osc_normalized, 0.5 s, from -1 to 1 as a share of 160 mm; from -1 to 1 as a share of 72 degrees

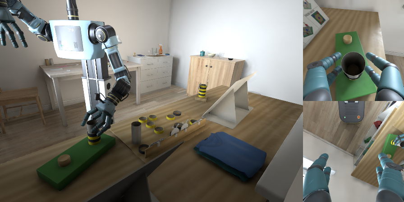R 474 29 425, 0 0 -100, 0 100 0, 112, tips 19 -66 131, 19 66 131, -19 66 131, -19 -66 131. L 493 412 107, 74 -27 -62, -35 -94 0, 56, tips 19 36 131, 19 -36 131, -19 -36 131, -19 36 131. Base. Camera 959 823 478, -88 -28 -39, -32 95 3

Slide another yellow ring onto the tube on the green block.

[-0.001, 0.000, 0.000, 0.000, 0.000, 0.000, -1.00, 0.000, 0.000, 0.000, 0.000, 0.000, 0.000, 0.000, 0.000, 0.000, 0.000, 0.000, 0.000, -0.625, 0.237, -0.054, -0.002, -0.001, 0.072, -0.05, 0.000, 0.000, 0.000, 0.000, 0.000, 0.000, 0.000, 0.000, 0.000, 0.000, 0.000, 0.000, 0.000, 0.000, 0.000]
